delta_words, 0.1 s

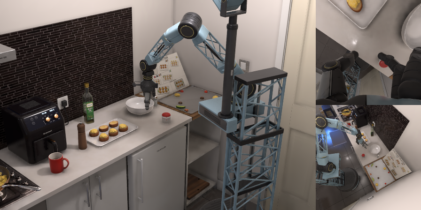R -65 1176 2565, -1 100 0, 8 0 100, 56, tips 0 -41 176, 30 122 159, 0 38 178, -30 124 157. Camera 1354, 0 42 91, 100 0 0

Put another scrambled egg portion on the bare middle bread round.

R right 28 up 3 away 49 cw 5 open 1t500500500i500503497m500500500r500499501
